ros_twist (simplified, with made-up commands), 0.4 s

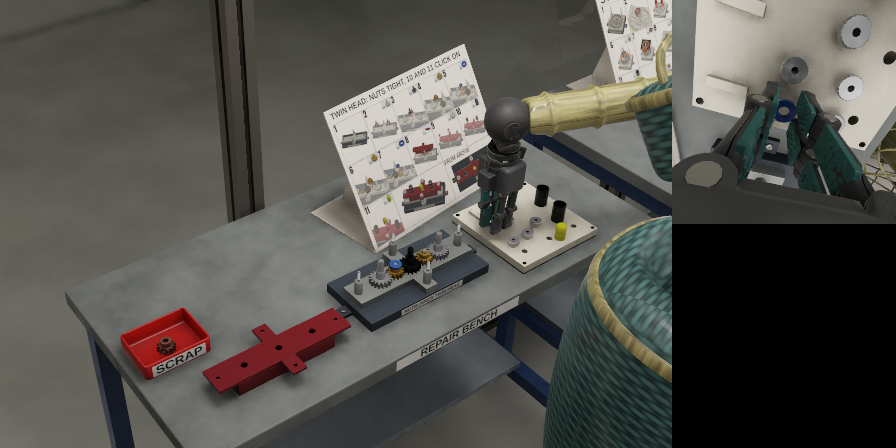R 598 -318 53, 0 -1 -100, -99 11 0, 19. Base. Camera -318 967 1211, 59 -54 -60, -68 -73 0

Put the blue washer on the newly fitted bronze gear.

twist: {linear: {x: 0.009, y: 0.078, z: 0.147}, angular: {x: 0.01, y: -0.01, z: 0.00}}
gripper: {position: 0.000}
cmd_vel: {linear: {x: 0.000, y: 0.000}, angular: {z: 0.000}}
